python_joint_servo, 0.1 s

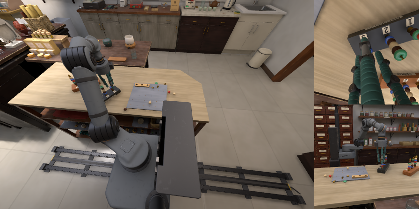R joints 27 41 31 79 -22 80 99, 362 -461 100, 2 -4 -100, 17 98 -3, 39. Torso joints 677. Camera -52 96 661, 6 -59 -81, -100 -10 0
arm.servo_j([0.465, 0.717, 0.543, 1.377, -0.391, 1.393, 1.733])
arm.gripper.move(0.039)
torso.move(0.677)

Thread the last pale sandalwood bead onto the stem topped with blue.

arm.servo_j([0.515, 0.663, 0.489, 1.308, -0.452, 1.550, 1.678])
arm.gripper.move(0.042)
